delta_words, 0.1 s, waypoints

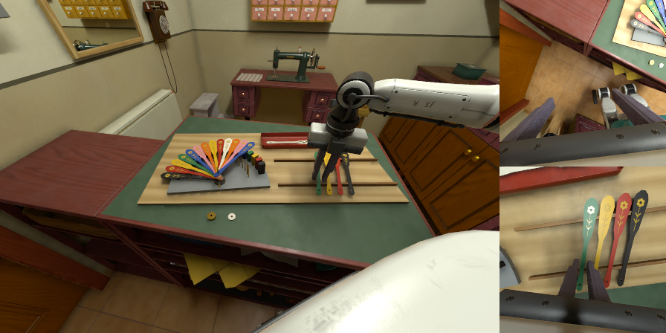R 217 393 365, 0 100 0, 96 0 -27, 18. L -408 139 78, 0 100 0, 91 0 41, 128. Base. Head -24 44. Camera 430, 0 69 72, 100 0 0

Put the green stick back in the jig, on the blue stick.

R right 0 close 18 L near 1 B500500501 E501500
